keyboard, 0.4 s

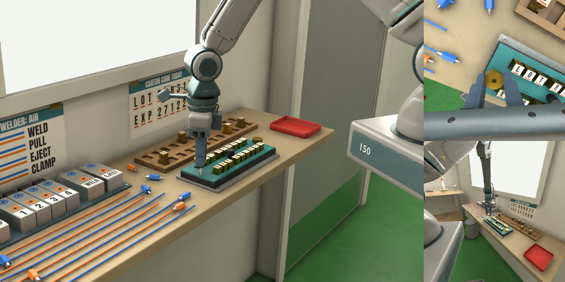R -9 504 1147, 0 100 0, 9 0 100, 25. Base. Camera 1329, 1 37 93, 100 -3 0

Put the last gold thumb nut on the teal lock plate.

> d3 f7 s1 x25
